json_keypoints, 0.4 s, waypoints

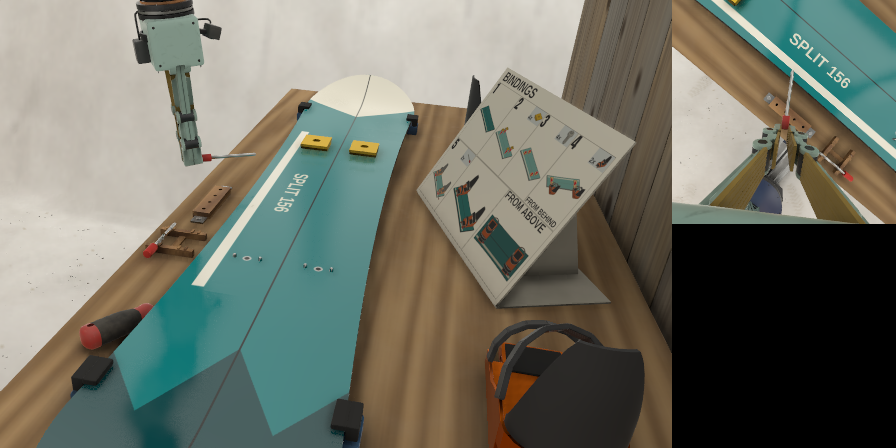R 251 -689 72, 5 -11 -99, -85 -52 2, 12. Base. Camera -760 -1088 483, 88 11 -46, 15 -99 7
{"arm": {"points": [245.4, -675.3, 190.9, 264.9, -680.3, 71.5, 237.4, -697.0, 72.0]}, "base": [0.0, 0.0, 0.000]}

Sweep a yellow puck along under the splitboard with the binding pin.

{"arm": {"points": [342.9, -657.6, 168.0, 355.6, -666.4, 48.6, 335.8, -669.3, 48.3]}}
